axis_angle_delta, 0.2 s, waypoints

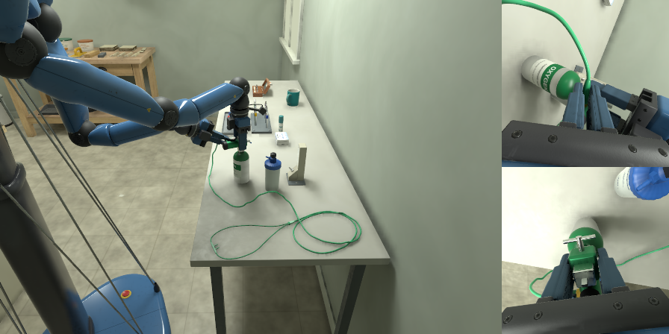R 642 29 165, 0 1 -100, -1 -100 -1, 36. L 592 64 176, 86 -8 -50, 50 -1 87, 11. Base. Camera 239 -966 715, 35 78 -52, 91 -41 0

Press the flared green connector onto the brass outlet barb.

right position: -0.1 -0.2 0.1; rotation: 0.00 0.03 1.00 0.5; gripper: 6.2
left position: 0.1 0.1 0.0; rotation: 0.65 -0.27 0.71 0.7; gripper: 3.8
base: 0.0 0.0 0.0
